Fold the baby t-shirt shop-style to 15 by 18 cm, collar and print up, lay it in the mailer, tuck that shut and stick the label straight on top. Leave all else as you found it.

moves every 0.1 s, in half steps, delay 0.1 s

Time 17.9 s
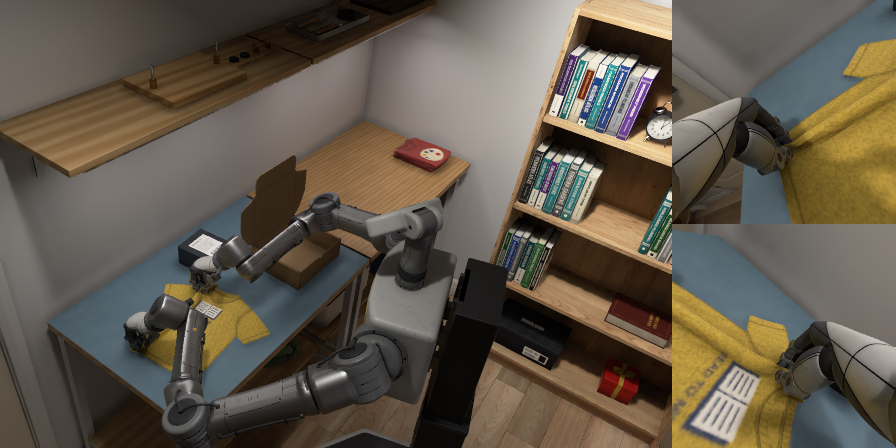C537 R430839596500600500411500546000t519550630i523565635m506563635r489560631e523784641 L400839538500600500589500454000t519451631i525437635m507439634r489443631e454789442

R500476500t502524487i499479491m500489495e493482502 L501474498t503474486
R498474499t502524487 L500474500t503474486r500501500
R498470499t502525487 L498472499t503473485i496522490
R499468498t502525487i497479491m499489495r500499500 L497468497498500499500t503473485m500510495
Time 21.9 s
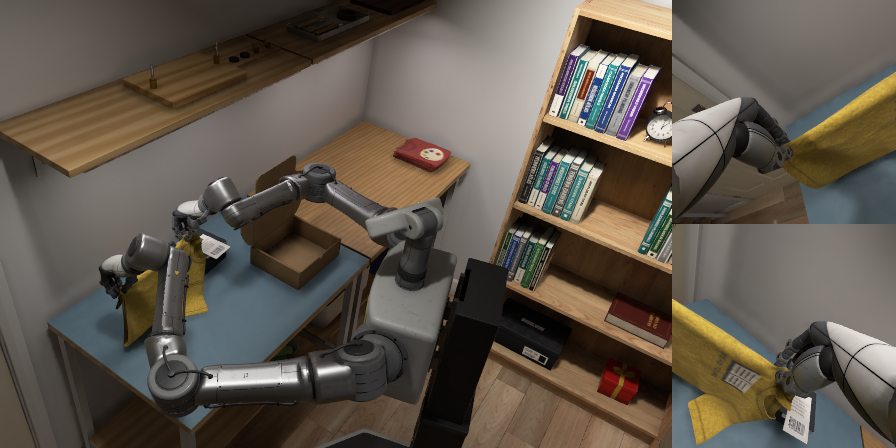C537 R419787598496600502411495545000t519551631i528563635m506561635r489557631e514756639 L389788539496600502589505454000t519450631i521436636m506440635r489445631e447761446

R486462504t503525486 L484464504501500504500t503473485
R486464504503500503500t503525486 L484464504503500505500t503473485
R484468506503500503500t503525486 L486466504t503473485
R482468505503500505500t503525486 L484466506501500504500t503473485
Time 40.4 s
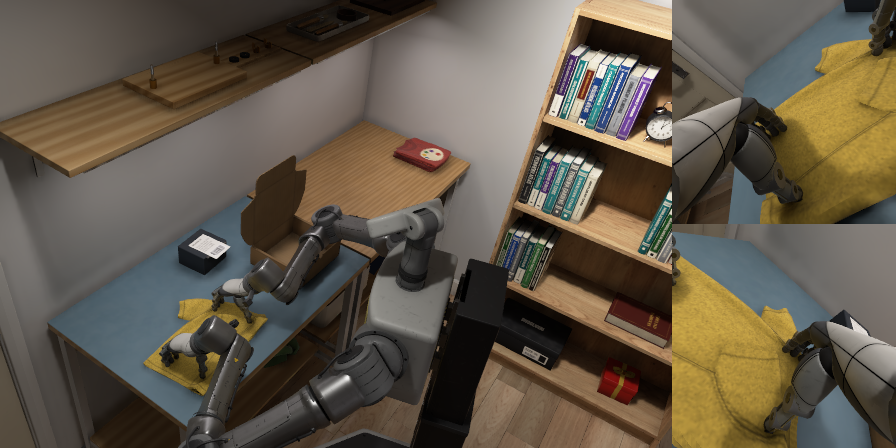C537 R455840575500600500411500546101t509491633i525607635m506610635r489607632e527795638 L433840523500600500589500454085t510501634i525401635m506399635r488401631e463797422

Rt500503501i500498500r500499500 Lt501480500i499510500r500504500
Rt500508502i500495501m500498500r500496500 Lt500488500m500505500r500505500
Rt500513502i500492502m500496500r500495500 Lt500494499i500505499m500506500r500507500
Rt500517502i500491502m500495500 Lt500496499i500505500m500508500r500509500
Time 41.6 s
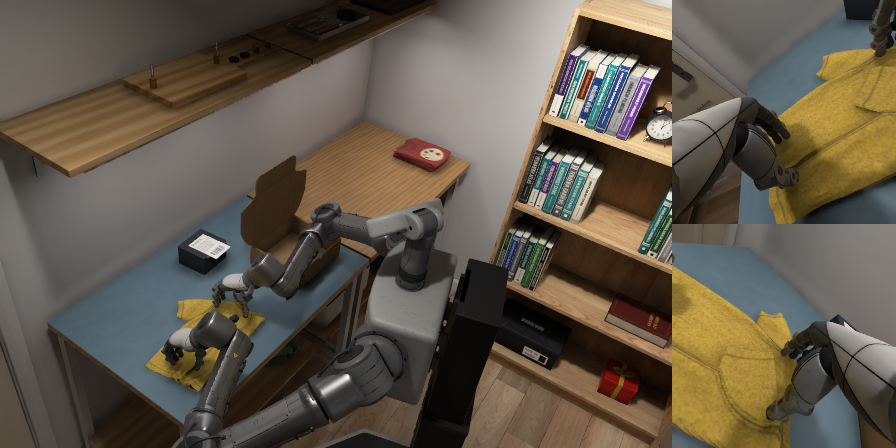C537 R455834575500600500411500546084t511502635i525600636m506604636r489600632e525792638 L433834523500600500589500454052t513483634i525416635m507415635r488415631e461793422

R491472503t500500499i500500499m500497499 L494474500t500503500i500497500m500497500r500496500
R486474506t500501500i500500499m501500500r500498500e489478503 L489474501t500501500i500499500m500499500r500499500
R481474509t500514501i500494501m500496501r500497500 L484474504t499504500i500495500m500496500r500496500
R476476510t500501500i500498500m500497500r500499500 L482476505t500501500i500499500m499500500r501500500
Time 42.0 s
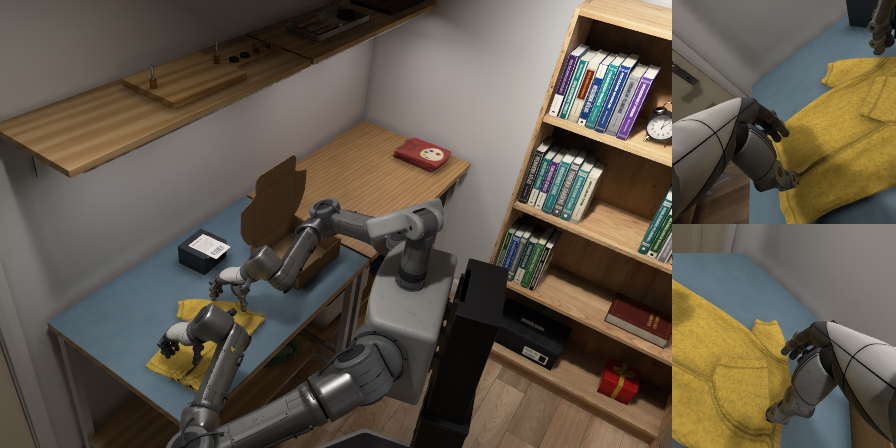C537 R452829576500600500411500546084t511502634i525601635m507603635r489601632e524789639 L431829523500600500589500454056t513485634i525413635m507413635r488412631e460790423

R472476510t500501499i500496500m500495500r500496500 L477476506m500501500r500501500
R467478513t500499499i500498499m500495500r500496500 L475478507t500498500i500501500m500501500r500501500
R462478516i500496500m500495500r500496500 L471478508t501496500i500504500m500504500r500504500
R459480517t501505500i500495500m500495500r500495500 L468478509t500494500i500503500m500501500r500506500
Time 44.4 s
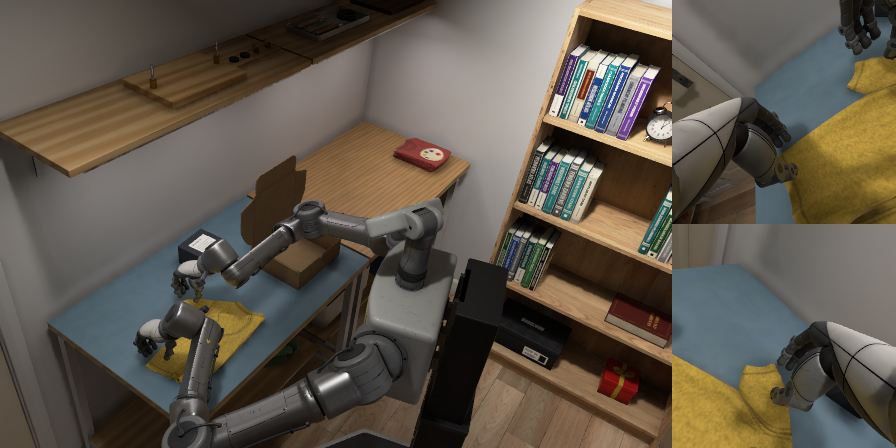C537 R422832580500600500411500545037t514524634i525577635m506578635r489578632e511786629 L413835527500600500589500454032t515473634i525425635m506425635r489424631e457790428

R501524498t500501500i500498500m500498500 L502518501t500501500i500499500m501500500
R502522499t500506499i500497499 L502518501t499504501i500498500m500499500
R504524501t499497500i500501500 L502518499i500497501
R502524501 L502516499e499502502
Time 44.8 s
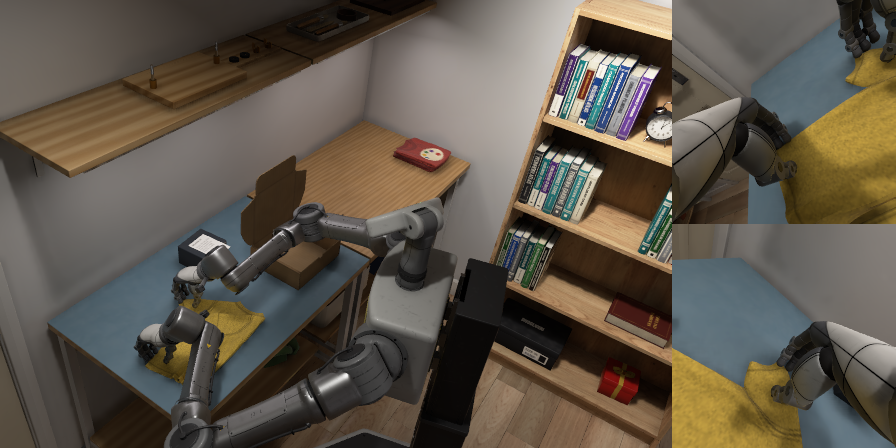C537 R422837580500600500411500545030t515529634i525574635m506576635r489577632e511787628 L413838527500600500589500454031t515472634i525425635m507425635r489425631e458792429

R502524501 L500512500e499502502
R502514499 L500506500
R502504501
hold
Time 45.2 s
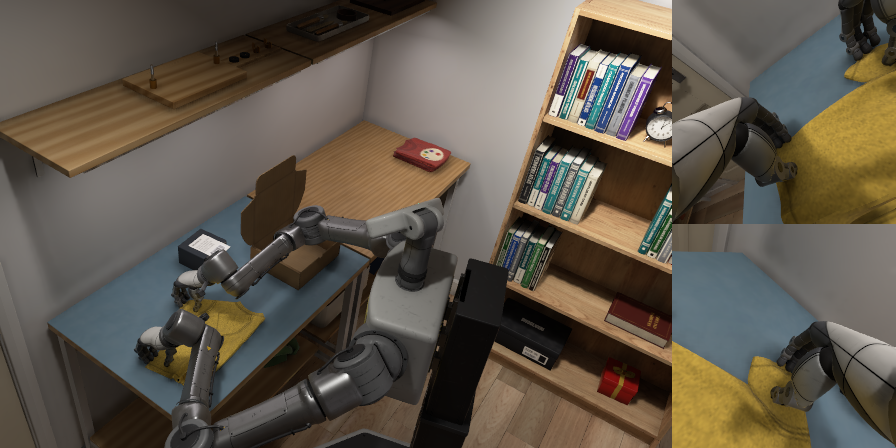C537 R422840580500600500411500545033t515526634i525575635m506576635r489577632e512790628 L412840527500600500589500454032t515473634i525425635m506425635r489425631e458792429

R502502501i500501500
Ri500500501r500498500 Lt500499500i500501500r500501500
Rt500503500i500497500m500496500r500496500 Lr500503500
Rt500509499i500496499m500498500r500495500 Lt501490498i500505499m500502500r500505500
Rt502522495i499489497m500494499r500496500 Lt501483496i499509498m500504499
Rt503531489i498483495m500491497r500496500 Lt502478493i499512496m500506498r500503500
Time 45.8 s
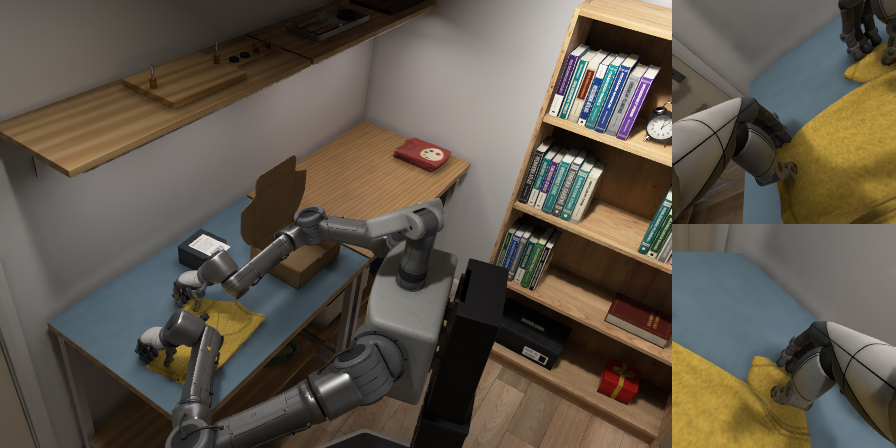C537 R422841580500600500411499545028t515529634i525573635m506573635r489573632e512790628 L412841527500600500589500454029t515471634i525426635m506425635r489427631e458793429

Rt503528488i498483495m500490497r500496500 Lt502474490i498515495m500509497r500503500
Rt501518492i499488496m500492498r500495500 Lt501480492i499512496
Rt500515493i499488496 Lt501483493i499512497m500506499r500503500
Rt501517492i499486495m500495499r499496500 Lt501482491i499514495m500505499r500503500
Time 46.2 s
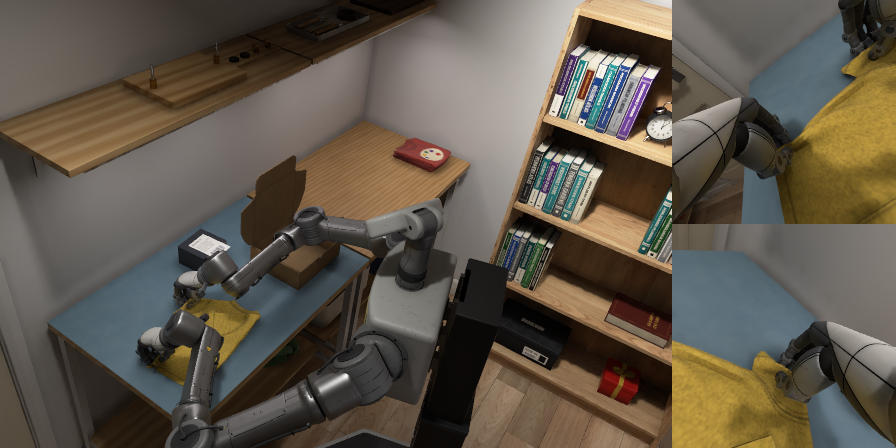C537 R422841580500600500411500545000t519548629i524564633m506564632r489567632e512790628 L413841527500600500589500454000t519451629i524436633m506435632r489432631e459793429

Rt501519491i499484495m500494499r499496500 Lt501481491i498516495m500506499r500504500
Rt501520490i499483494r500497500 Lt501480490i498517494m500506499r500504500
Rt502521490i498482494m499493498r500497500 Lt501480490i498518494m500506499r500504500
Rt502522489i497482493m499493498r500497500 Lt502478489i498519493m500507498r500503500
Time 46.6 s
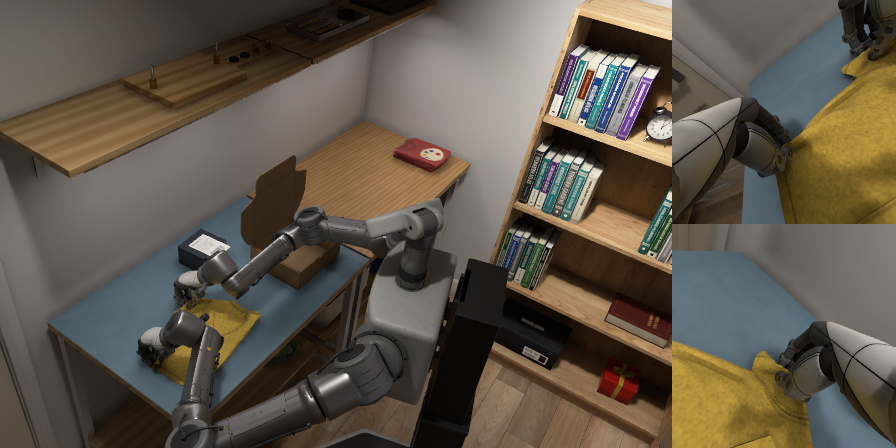C537 R422841580500600500411500545000t519549629i525563634m507562633r488563632e512790628 L413841527500600500589500454000t519451629i524436634m506437633r489436631e459793429

Rt502522489i497481493m500493498 Lt502478489r500503500
Rt502523488m500493497r500497500 Lt502477488i496520492m500508497
Rt502524488i497480492m500492497 Lt502477488r500502500
Rt502524488r500498500 Lt502477488
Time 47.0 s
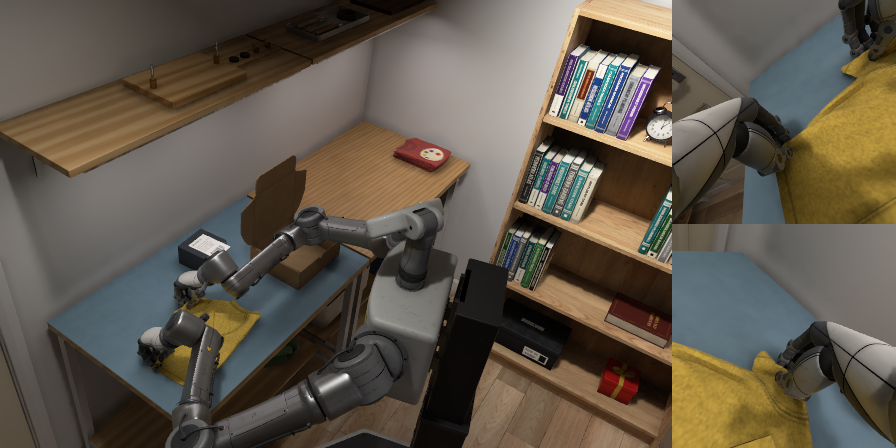C537 R422841580500600500411500545000t519549630i527562635m506560634r488559632e512790628 L413841527500600500589500454000t519450630i524436635m507439633r489440631e459793429

Rt502524488 Lt502477488i497521491r500501500
Rt502525487i494480492m500491497r500498500 Lt502476488i498522491m499508497r500501500
Rt502525487 Lt502476488
Rt503526486i495479491 Lt502476487r500501500
R502500501t503527486m499491496r500499500 L500500500t502476487i495522491m500509497r500502500
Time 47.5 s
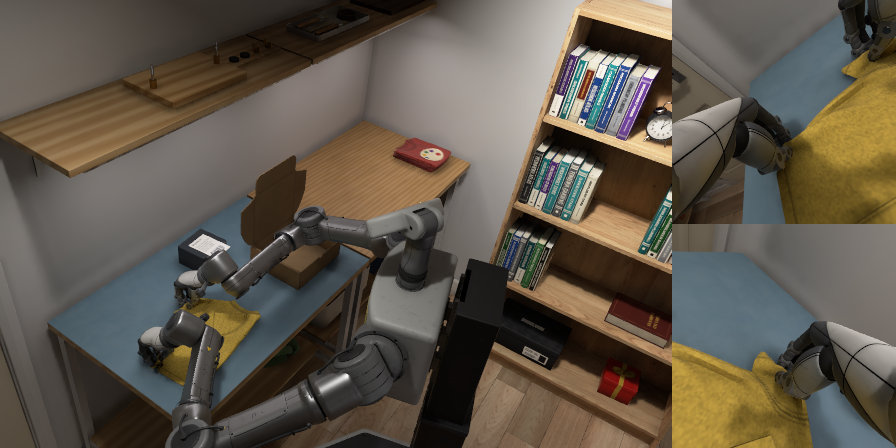C537 R422841580500600500411500545000t519549631i524562635m507559634r488557632e512790628 L412841527500600500589500454000t519449630i527436635m506439634r489441631e459793429

R502498501t503527486i497478491 L498496501t502476487i494522491m500509496
R500494500t503527486r500499500 L497494503t502476487
R500492500t503527485m500490495r500498500 L495492503t502475487i497524490
R502490501t503528485i489483492m500489495 L495490503t502475486m499509496r500501500
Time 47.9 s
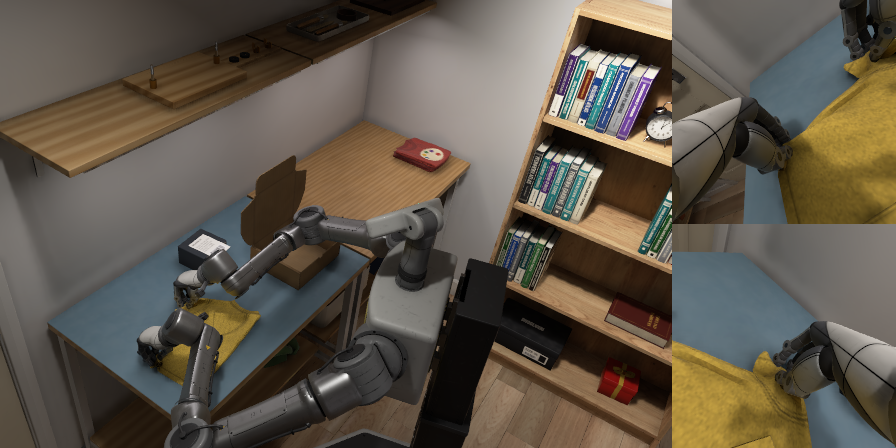C537 R421840580500600500411500545000t519549631i532558635m506560635r488556632e512789628 L411840527500600500589500454000t519449630i525436636m507440634r489443631e458792429

R502490501t503528485 L495490503t502475486
R500490500t503527485i491480491 L497492503t502475486
R500492500t503528485i497475489 L497492503t502475486m500509496r500501500
R502494501t503528485 L497492503t502475486
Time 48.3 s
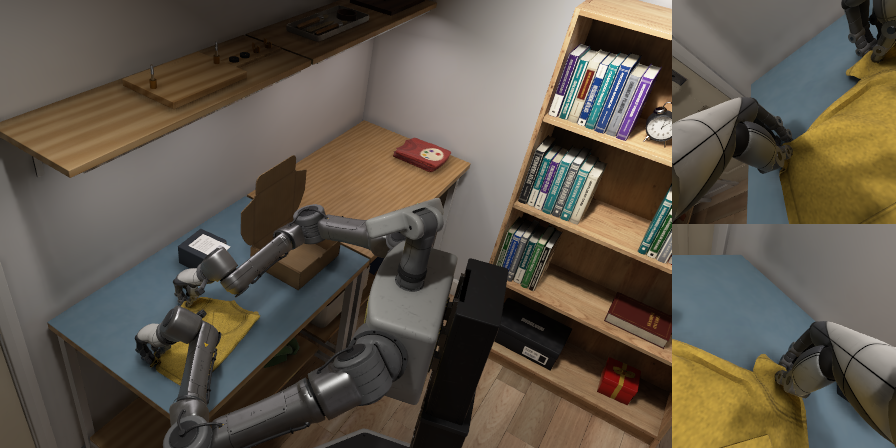C537 R421838580500600500411500545000t519549631i522564637m507559635r488554632e512789628 L410838528500600500589500454000t519448630i528438636m506441634r489444632e457791430

Rt503528485 Lt502475486
Rt503528485m499489495r500499500 Lt502475486
Rt503528484 Lt503475486
Rt503528484 Lt503475486
Rt503528484 Lt503475486
Rt503528484 Lt503475486
R502494499t503528484 L502498499499502502500t503475486
R507484498501500502500t503528484 L502494499501502502500t503475486
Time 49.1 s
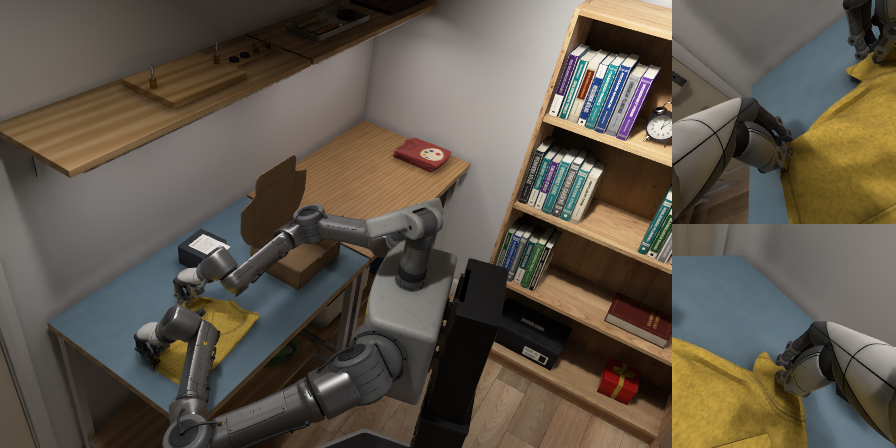C537 R421838580500600500411500545000t519550632i527561636m506559635r488554632e512788628 L410838528500600500589500454000t519448630i528438636m506441634r489445632e457791430

R509476497501500504500t503528484 L503492497501500504500t503475486i493523490
R512474495503500505500t503528484 L503492497503500505500t503475486
R514476496503502505500t503528484 L503492497503500505500t503475486
R514478494t503528484 L503492497t503474486i489519492m500510496r500501500
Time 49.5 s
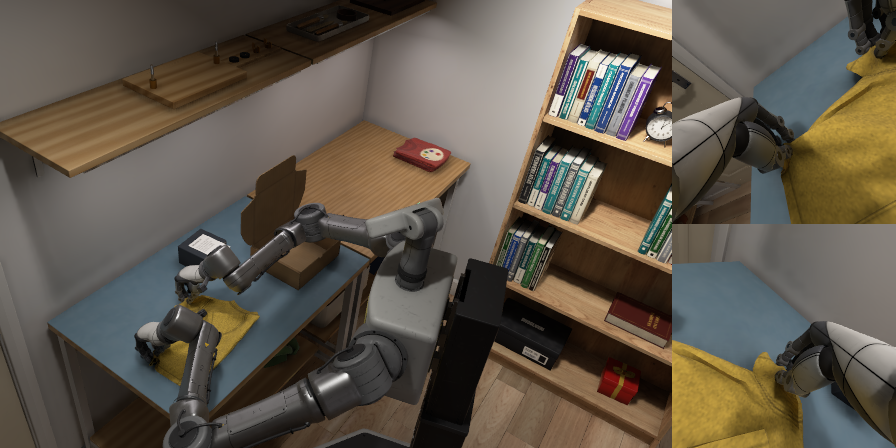C537 R423834580497600501411497545000t519550632i527561636m506559635r488554632e512788629 L410837528497600501589503454000t519448630i532441635m506441634r489445632e458791429

R516482494501500502500t503528484e499490504 L505494497501500504500t503474486
R516482494503500505500t503528484 L505494497503500505500t503475486i491522490
R517484492503500505500t503528484 L507494496503500505500t503474486i499527488
R519484491503500505500t503528484 L507492496504500507500t503474486i500527488
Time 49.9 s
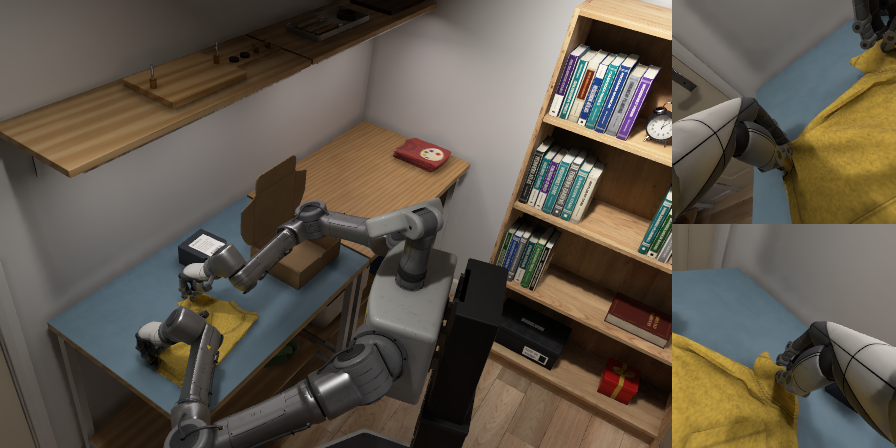C537 R426830578494600503411493546000t519550632i527561636m506559635r488554632e513786631 L410836527494600503589507454000t519447631i524436637m506442635r489446632e459792427

R522486490504500507500t503528484 L507492496504500507500t503474485r500501500
R524488490503500509500t503528484 L510494495504500507500t503474485m500510495
R524488488504500507500t503528484 L512496495504500507500t503474485
R527490487504500507500t503528484 L514496496503500509500t503474485
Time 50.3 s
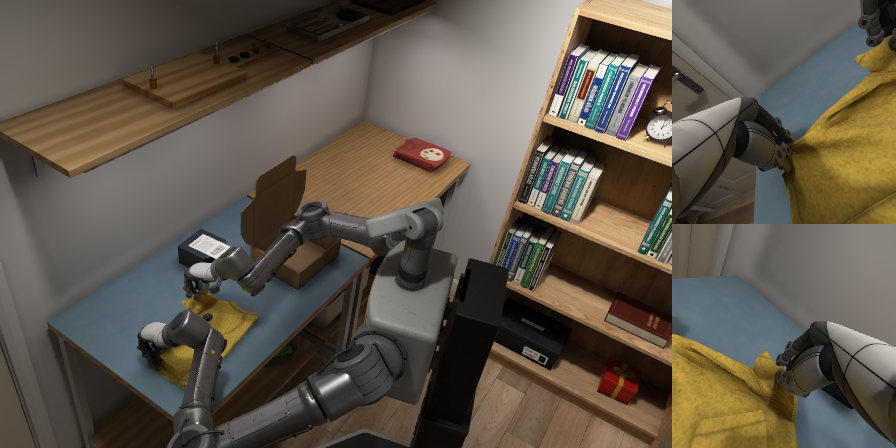C537 R430827576488599505412487546000t519550632i527561636m506559635r488554632e515787632 L412835527488599506588513454000t519447631i527437637m506442635r489446632e461794425

R527490487506500508500t503528484 L512496493503500509500t503474485
R527494487506500508500t503528484 L512496493504500507500t503474485
R525496487504500507500t503528484e502504501 L512496493506500508500t503474485
R525500487504500507500t503528484 L512498495506500508500t503474485
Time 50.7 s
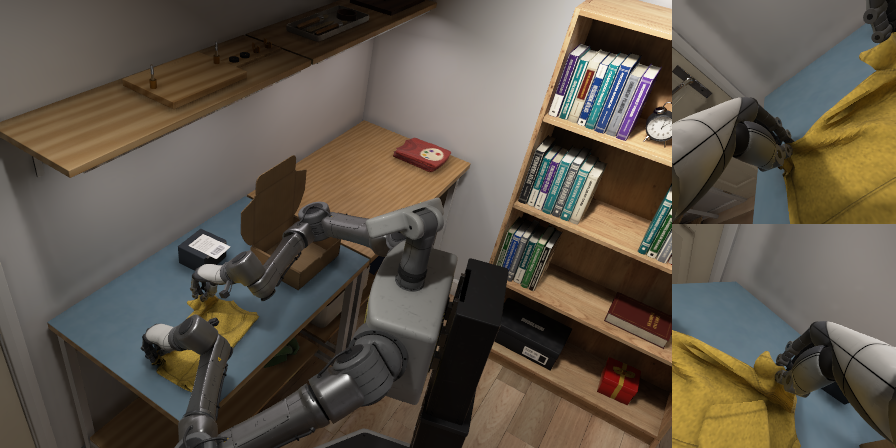C537 R435826574482598509413480545000t519550632i527561636m506559635r488554632e516789632 L414834526482598509587520455000t519447631i527437637m506442635r489447632e463796422

R524502488504500507500t503528484 L512502495504500507500t503474485
R525506487504500507500t503528484 L512500495502500507500t503474485
R526508489504500507500t503528484 L512502495504500507500t503474485
R524510488504500507500t503528484 L512502495504500507500t503474485
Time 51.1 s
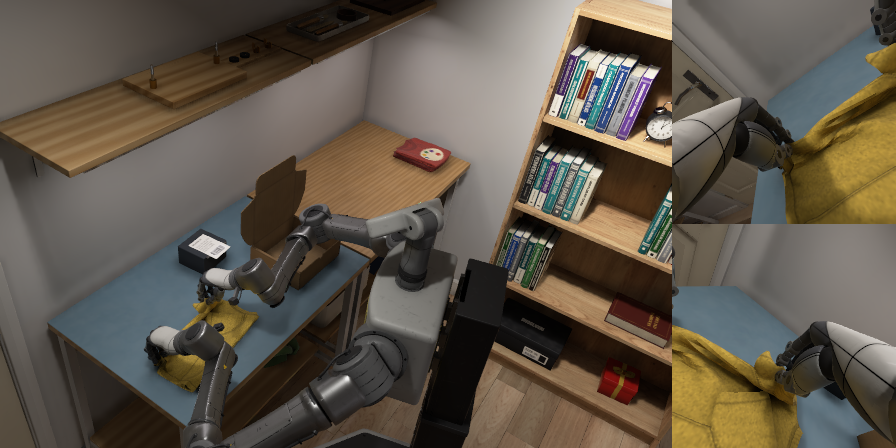C537 R440827571476596512414474544000t519550632i527561636m506559635r488554632e517792632 L416834525477597511586526455000t519447631i527437637m506442635r489447632e466800419

R522512488505500506500t503528484 L512502495504500507500t503474485e509508492
R522512488503500505500t503528484 L512502495504500507500t503474485
R520510489502500507500t503528484 L510502495504500507500t503474485
R519510493504500507500t503528484 L509504497502500507500t503474485
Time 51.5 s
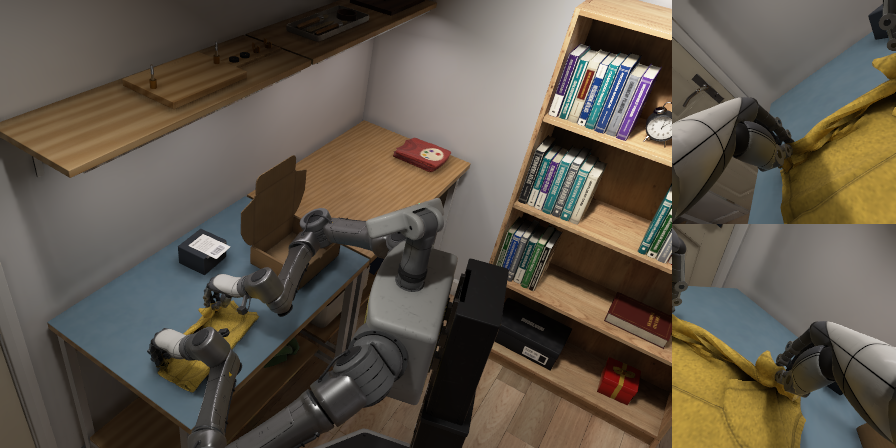C537 R444829569472595514416468544000t519550632i527562636m506559635r488554632e519796630 L418835524472595515584532456000t519447631i527437637m506442635r489447632e468802417

R517512492t503528484 L507504496503500505500t503474485
R515514492503500505500t503528484e501508496 L507504496503500505500t503474485
R514514494503500505500t503528484 L507502496503500505500t503474485
R514514494503500505500t503528484 L509504497503500505500t503474485
